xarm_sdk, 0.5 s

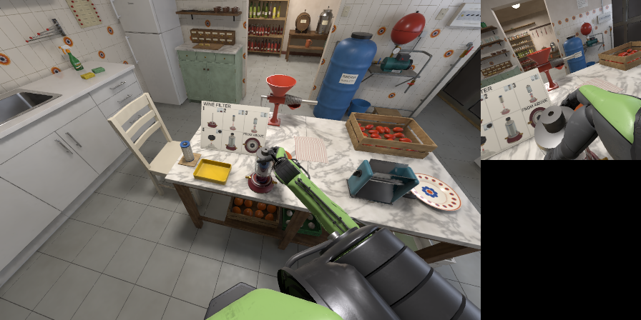R 545 -374 1020, 72 26 -64, 33 -94 0, 78, tips 14 1 125, 24 94 126, 6 94 125, -10 41 58. Base. Camera 122 -36 1566, 61 -30 -74, -44 -90 0
arm.set_servo_cartesian([545.2, -373.8, 1019.9, -179.8, -50.2, 19.2])
arm.set_gripper_position(688)
arm.move_thumb(14.4, 1.5, 125.4)
arm.move_index(23.6, 93.8, 126.3)
arm.move_middle(6.3, 94.5, 125.3)
arm.move_ring(-10.4, 41.4, 58.4)
base.move(0.0, 0.0, 0.0)

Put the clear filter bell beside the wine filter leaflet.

arm.set_servo_cartesian([544.9, -371.6, 1133.4, -179.6, -50.2, 8.9])
arm.set_gripper_position(557)
arm.move_thumb(16.2, 20.1, 125.8)
arm.move_index(23.1, 85.5, 127.1)
arm.move_middle(6.3, 85.6, 124.7)
arm.move_ring(-10.4, 42.2, 55.8)
